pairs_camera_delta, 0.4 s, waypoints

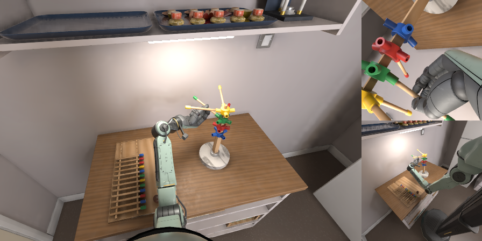R 129 -59 803, 72 -69 4, 30 36 88, 5, tips 20 40 149, 31 66 150, 9 64 150, -13 52 67. Base. Head -11 43. Camera 821, 0 -73 -68

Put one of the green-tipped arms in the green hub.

position x=+2 y=+2 z=-1 rotation rx=+0.0 ry=+0.2 rz=+0.2 grip=-5 thumb thumb_x=+0 thumb_y=+12 thumb_z=-3 index index_x=-1 index_y=-3 index_z=-1 middle middle_x=-1 middle_y=-7 middle_z=-3 ring ring_x=+0 ring_y=+0 ring_z=+0 | base forward=+0 left=+0 turn_left=+0.0
